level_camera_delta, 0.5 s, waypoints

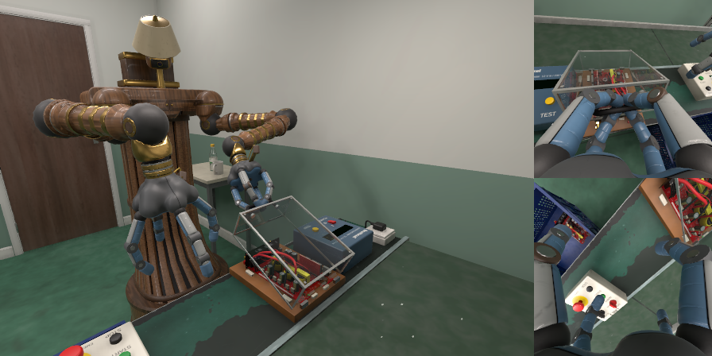R -200 310 535, 12 99 2, 67 -7 -74, 195, tips 0 -118 175, 85 0 179, 0 122 172, -70 0 179. L -26 298 773, 36 55 -75, -32 -68 -66, 5, tips 0 12 174, 10 -1 172, 0 -12 173, -14 -1 175. Camera 500, 0 26 97, 100 2 0

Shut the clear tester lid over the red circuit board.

R499500500500500499500t500499500i500500500m500501500r500500500 L467599536504500503495t500496498i495501498m500505497r510501495
